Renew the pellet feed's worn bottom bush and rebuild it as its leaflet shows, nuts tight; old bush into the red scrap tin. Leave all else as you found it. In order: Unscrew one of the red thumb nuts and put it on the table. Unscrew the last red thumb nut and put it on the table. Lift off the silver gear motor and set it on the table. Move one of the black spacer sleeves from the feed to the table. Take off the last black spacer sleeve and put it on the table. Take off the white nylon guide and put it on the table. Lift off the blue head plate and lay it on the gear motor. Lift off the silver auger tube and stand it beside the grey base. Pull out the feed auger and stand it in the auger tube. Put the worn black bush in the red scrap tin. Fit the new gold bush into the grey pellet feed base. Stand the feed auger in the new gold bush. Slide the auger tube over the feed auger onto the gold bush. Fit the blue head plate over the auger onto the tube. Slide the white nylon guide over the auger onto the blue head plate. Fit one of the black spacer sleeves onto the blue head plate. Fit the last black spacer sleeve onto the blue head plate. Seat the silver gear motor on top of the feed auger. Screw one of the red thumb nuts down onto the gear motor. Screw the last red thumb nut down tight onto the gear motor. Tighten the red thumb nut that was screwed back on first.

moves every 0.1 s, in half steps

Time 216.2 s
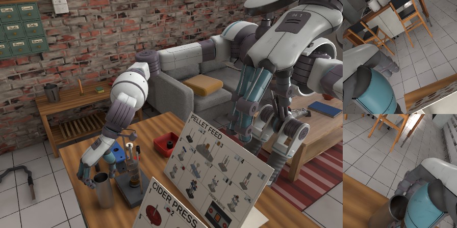C530 R429664420500600500415500447052t522520654i534592655m509592655e468602549 L537554343499600500577501564119t521514652i530370654m506370654e640577367

Rt500503500i500499500m500498500
Rt500510498i499496499m500496498
Rt501518497i499494499m500494498
Rt501518497i499492499m500493498
Rt501519498i499490499m500491498
R500492500t501518497
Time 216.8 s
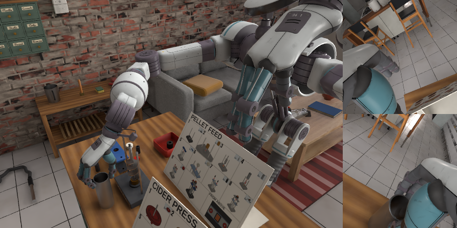C530 R429664420500600500415500447049t521522653i534592655m509592654e468602549 L537554343499600500577501564119t521514652i530370654m506370654e640577367

R500480500
R500460500i499490498
R500436500
R505412505
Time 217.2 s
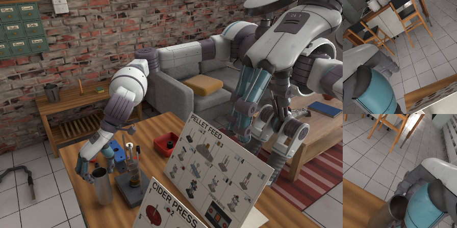C530 R429656420500600500415500447049t521522653i534591655m509592655e468599549 L536554343499600500577500564119t521514652i530370654m506370654e640577367

R513398509
R516386512
R521386515
R526386518
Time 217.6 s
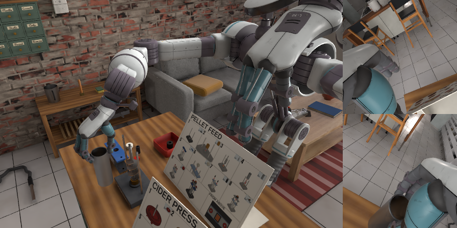C530 R432633423500600500415500447049t521522653i534591655m509591655e467588552 L536554343499600500577500564119t521514652i530370654m506370654e640577367

R533388522
R541392528
R549398534
R561416539
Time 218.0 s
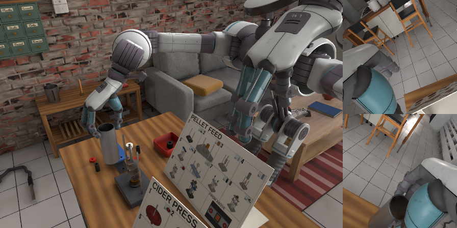C530 R442613428500600500415499447049t521522653i534591655m509591655e467577557 L536554343499600500577500564119t521514652i530370654m506370654e640577367

R566434542
R561462541
R553486535
R536504523
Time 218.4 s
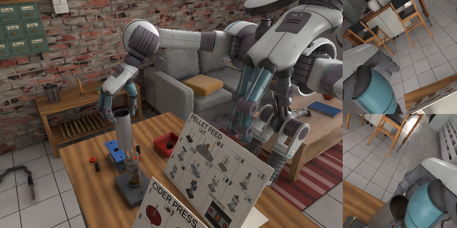C530 R454607436500600500415499447049t521522653i534591655m509591655e466573564 L537554343499600500577500564119t521514652i530370654m506370654e640577367

R520512513
R508528506
R502540501
R502548499
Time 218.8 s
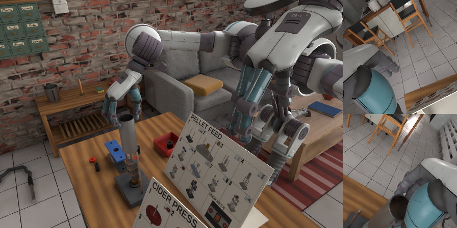C530 R455614437500600500415500447049t521522653i534591655m509591655e466575565 L536554343499600500577500564119t521514652i530370654m506370654e640577367

R502546499
R501536502
R501522502
hold
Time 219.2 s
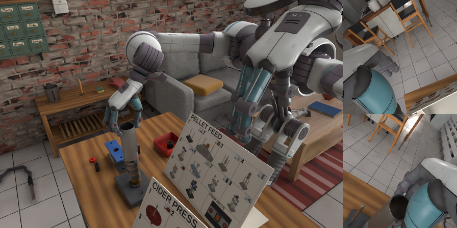C530 R455621437500600500415500447049t521522653i534591655m509591655e465580566 L536554343499600500577500564119t521514652i530370654m506370654e640577367

R502500499
hold
R502496499
hold
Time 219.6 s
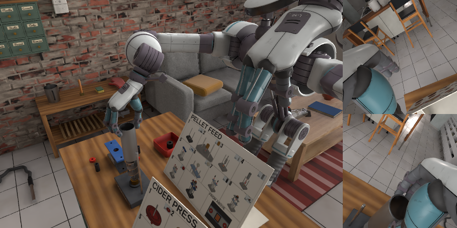C530 R455621437500600500415500447049t521522653i534591655m509591655e465580566 L536554343499600500577500564119t521514652i530370654m506370654e640577367

Rt502518497
hold
R502494501
hold
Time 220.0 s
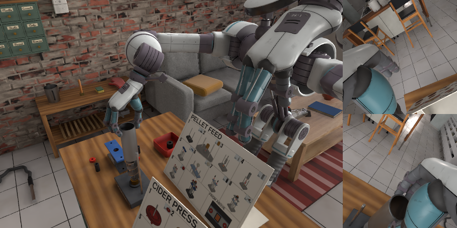C530 R456621437500600500415500447049t522522653i534591655m509591655e465580566 L536554343499600500577500564119t521514652i530370654m506370654e640577367

hold
hold
R500502500498498501500
R500510500
R500524500
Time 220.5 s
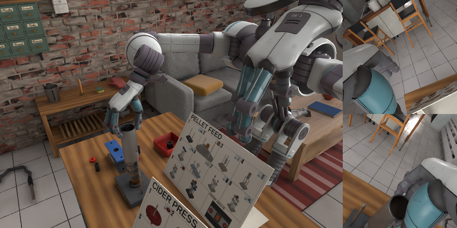C530 R455623437500600500415500447049t522522653i534591655m509591655e465581567 L536554343499600500577500564119t521514652i530370654m506370654e640577367

R500532500
R500536500
R500534500
R502526499
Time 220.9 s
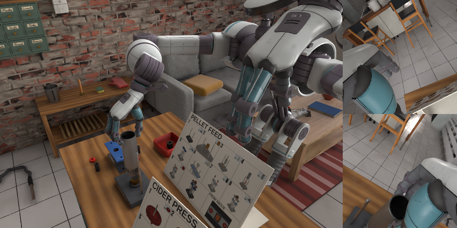C530 R455631437500600500415500447049t522522653i534591655m509591655e465585567 L536554343499600500577500564119t521514652i530370654m506370654e640577367

R502518501
hold
R501500502
hold
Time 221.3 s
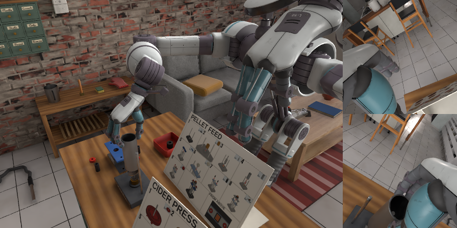C530 R455633437500600500415500447049t522522653i534591655m509591655e465586567 L536554343499600500577501564119t521514652i530370654m506370654e640577367

hold
hold
R500504500
R500514500
R502534499
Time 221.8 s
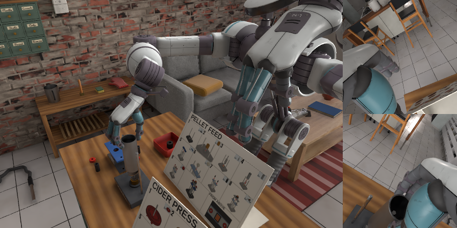C530 R455635437500600500415500447049t522522653i534591655m509591655e464587567 L536554343499600500577500564119t521514652i530370654m506370654e640577367

R502550499
R502562499
R500562500500502500500
R501550502
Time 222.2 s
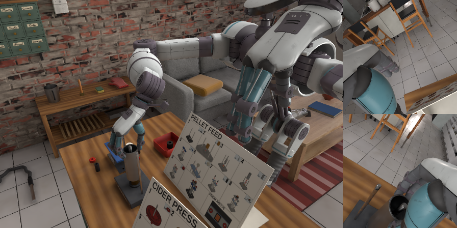C530 R455648437500600500415500447049t522522653i534591655m509591655e464593567 L536554343499600500577500564119t521514652i530370654m506370654e640577367

R502538501
R502522499
R502516499
R501514502
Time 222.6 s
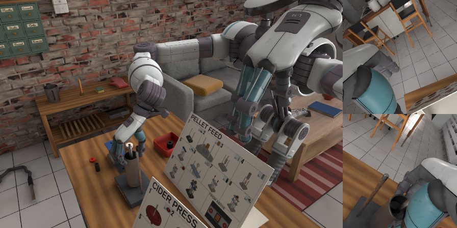C530 R455655437500600500415500447049t522522653i534591655m509591655e465597567 L536554343499600500577501564119t521514652i530370654m506370654e640577367

R501514502
hold
hold
hold
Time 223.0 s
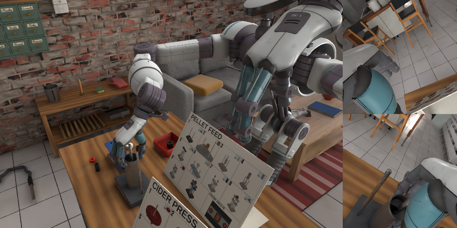C530 R455657437500600500415500447049t522522653i534591655m509591655e465598567 L536554343499600500577500564119t521514652i530370654m506370654e640577367

R502500499t502514498i499493499m500493498
Rt501505500i500498500m500498500
Rt500499500i500501500m500501500
hold
Rt500499500i500501500m500501500
R500500500
Rt500497500i500503500m500503500
Rt500494500i500508500m500508500
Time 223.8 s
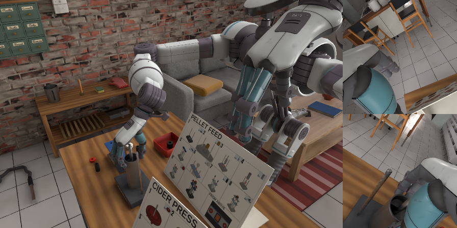C530 R455657437500600500415500447056t521518653i534595655m509595655e465598567 L537554343499600500577500564119t521514652i530370654m506370654e640577367

Rt500492500i500510500m500511500
hold
Rt500497500
Rm500501500
hold
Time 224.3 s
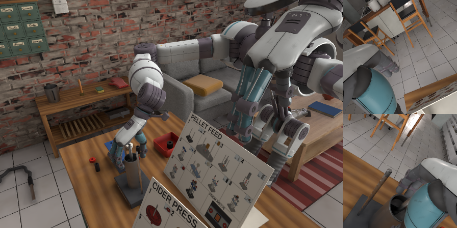C530 R455657437500600500415500447072t521511653i534604655m509605655e465598567 L537554343499600500577500564119t521514652i530370654m506370654e640577367

R500492500
R500482500
R499462502
R494452510
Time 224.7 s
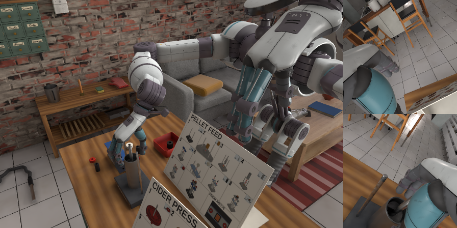C530 R455652437500600500415500447072t521511653i534604655m509605655e465596567 L536554343499600500577500564119t521514652i530370654m506370654e640577367

R479462535
R462484565
R447508585
R441524593
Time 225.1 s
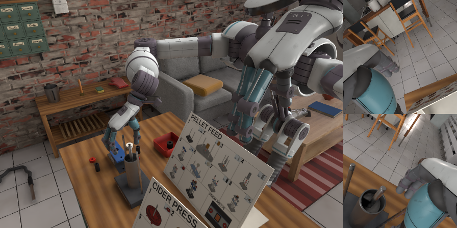C530 R447650451500600500415500447072t521511653i534604655m509605655e464594579 L537554343499600500577501564119t521514652i530370654m506370654e640577367

R443538593
R444540590
R449542585
R453540577
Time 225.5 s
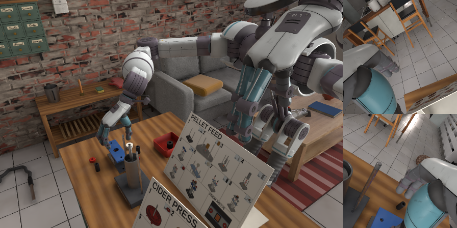C530 R436658469500600500415500447072t521511653i534604655m509605655e466598598 L537554343499600500577501564119t521514652i530370654m506370654e640577367

R460536565e512506559
R469530552
R479518535
R489514522
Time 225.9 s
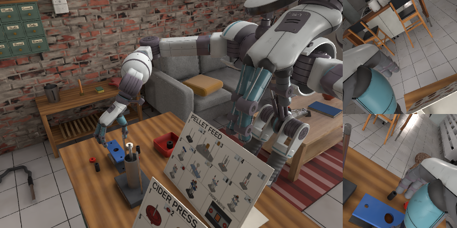C530 R430663479500600499415500447072t521511653i534604655m509605655e468600608 L536554344499600500577501564119t521514652i530370654m506370654e640577367

R494504508
R499502502
hold
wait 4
R498502499
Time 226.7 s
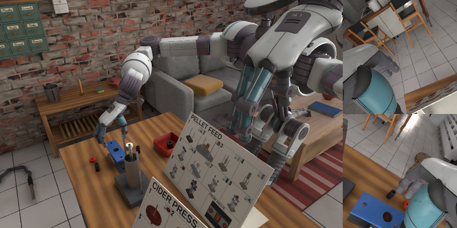C530 R430664480500600500415500447072t521511653i534604655m509605655e468600609 L537554343499600500577501564119t521514652i530370654m506370654e640577367

hold
hold
hold
R502506499
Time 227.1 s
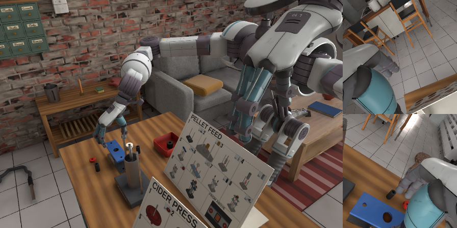C530 R429664480500600500415500447072t521511653i534604655m509605655e468600609 L537554343499600500577501564119t521514652i530370654m506370654e640577367

R502516499
R502532499
R500546500
R500550500
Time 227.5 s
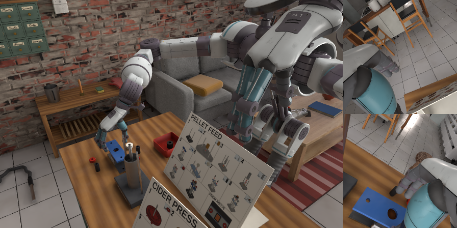C530 R430672480500600500415500447072t521511653i534604655m509605655e468603608 L537554343499600500577501564119t521514652i530370654m506370654e640577367

R500544500
R499532498
R502520499
R500510500
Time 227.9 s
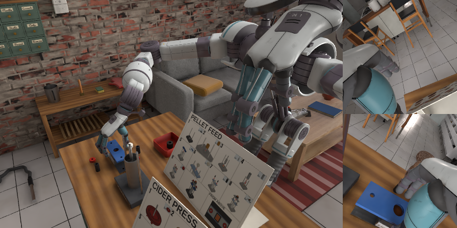C530 R430678480500600500415500447072t521511653i534604655m509605655e469606608 L537554343499600500577501564119t521514652i530370654m506370654e640577367

hold
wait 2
Rt500503500i500498500m500496500
Rt500505500i500496500m500494500
hold
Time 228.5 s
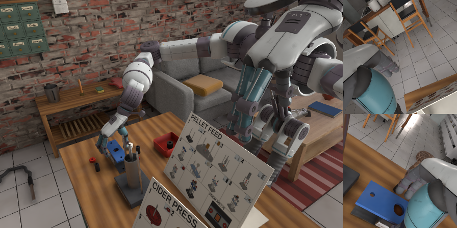C530 R430678480500600500415500447068t521513653i534602655m509601655e469607608 L537554343499600500577501564119t521514652i530370654m506370654e640577367

Rt500504500i500496500m500494500
Rt500504500i500495500m500494500
Ri500495500m500494500
Rt500504500i500494500m500494500
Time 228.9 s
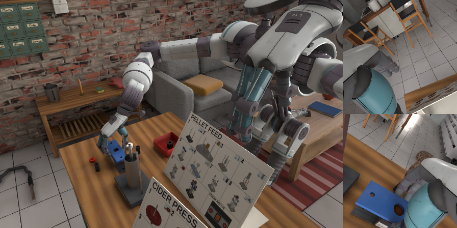C530 R430678480500600500415500447057t522518653i534596655m509595655e469607608 L537554343499600500577501564119t521514652i530370654m506370654e640577367

Rt500504500i500494500m500499500
Rt500500499i500493499m500500499
Rt500502500i499497500m500497499
Rt500510499i499495499m500493498
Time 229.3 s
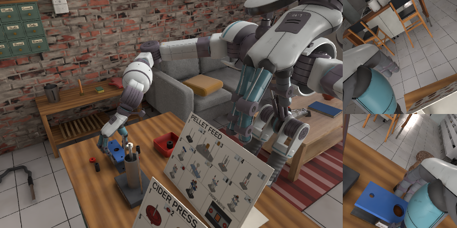C530 R430678480500600500415500447054t521518653i534591655m509593655e469607608 L537554343499600500577501564119t521514652i530370654m506370654e640577367

Rt501518498i499493499m500491498
R502498499t501520497i499492498m500491498
R500492500t502520497i499491498m500490498
R500484500
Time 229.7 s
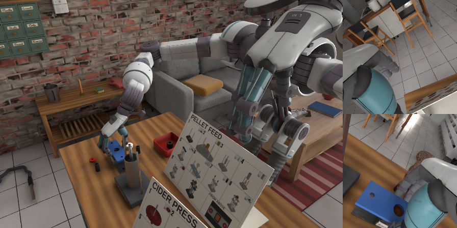C530 R430678480500600500415500447051t521520653i534591655m509591655e469606608 L536554343499600500577501564119t521514652i530370654m506370654e640577367

R500478500
R500478500m499490497
R500480500
R500486500
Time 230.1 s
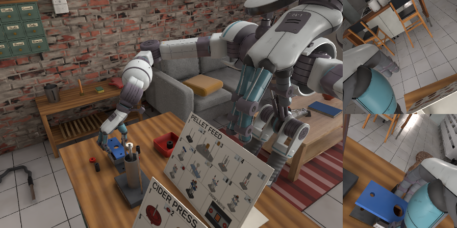C530 R430674480500600500415500447050t522520653i534591655m509591655e468605608 L537554343499600500577501564119t521514652i530370654m506370654e640577367

hold
hold
hold
R500490500
R500480500
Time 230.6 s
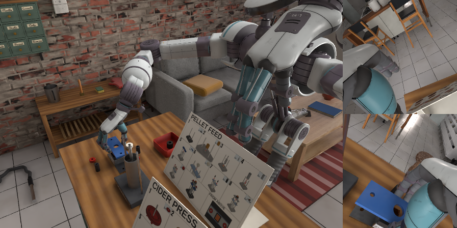C530 R430672480500600500415500447050t522520653i533591655m509591655e468604608 L536554343499600500577500564119t521514652i530370654m506370654e640577367

R500462500
R500448500
R500426500e496460501
R502410499
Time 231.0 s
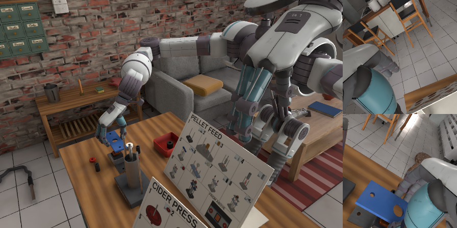C530 R430662480500600499415500447050t522520653i533591655m509591655e468600609 L536554343499600500577500564119t521514652i530370654m506370654e640577367

R503396497
R506392490502500499500
R514394475
R524402460
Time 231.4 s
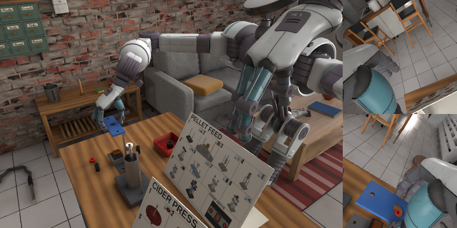C530 R431640478500600500415500447050t522520653i533591655m509591655e467590607 L537553344499600500577501564119t521514652i530370654m506370654e640577367

R533416441500498500500
R540430429e489460432
R549448416e489464418
R554462410t500520497
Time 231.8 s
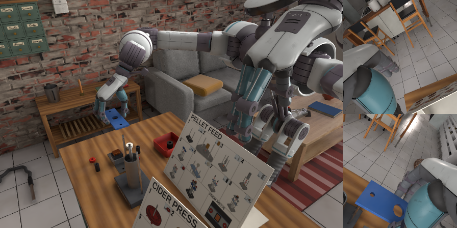C530 R439625463500600500415500447050t522520653i533591655m509591655e465582593 L536553343499600500577501564119t521514652i530370654m506370654e640577367

R555484408502498499500
R555494406
R551512415
R542524428498498501500
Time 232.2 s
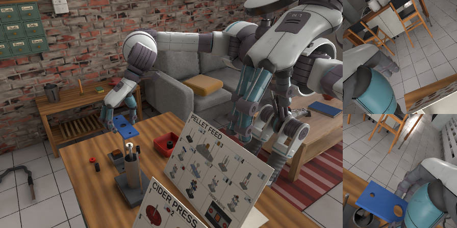C530 R450624444500600501416501446050t521520653i533591655m509591655e464580574 L537554343499600500577500564119t521514652i530370654m506370654e640577367

R530532450
R517534470
R507532490
R503524497
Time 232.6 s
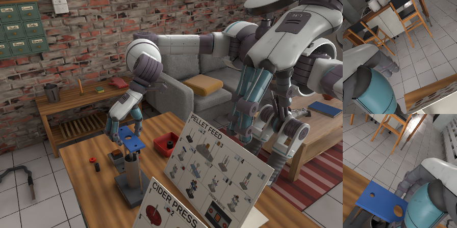C530 R455631437500600500416500445050t521520653i533591655m509591655e465584567 L537554343499600500577500564119t521514652i530370654m506370654e640577367

hold
hold
hold
hold
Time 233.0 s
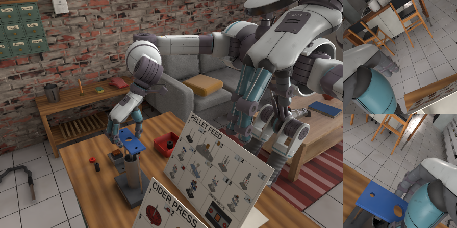C530 R455633437500600500416500445050t521520653i533591655m509591655e465585567 L537554343499600500577501564119t521514652i530370654m506370654e640577367

R501502502
R499506502498502501500
R498508501
R500508500
